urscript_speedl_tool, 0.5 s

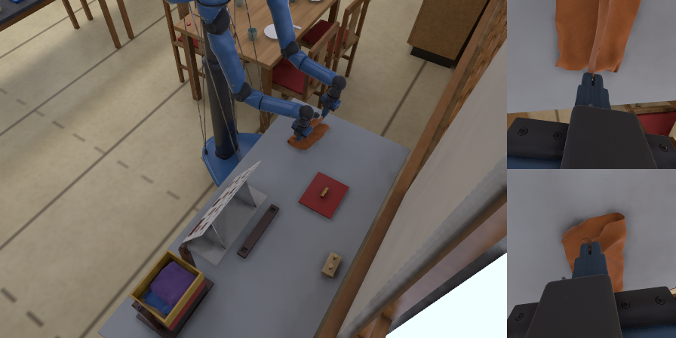R 236 1450 1222, -2 99 17, -74 -13 66, 2. L 384 1446 1386, -16 99 1, -72 -12 68, 2. Base. Camera 1531, 0 82 58, 100 0 0

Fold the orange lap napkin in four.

speedl(in_tool([0.005, -0.043, 0.039, -0.09, -0.04, -0.01]), a=5) # right
rq_move(255) # right
speedl(in_tool([-0.006, -0.046, 0.041, -0.09, 0.05, 0.01]), a=5) # left
rq_move(255) # left
set_base([0.000, 0.000, 0.000])
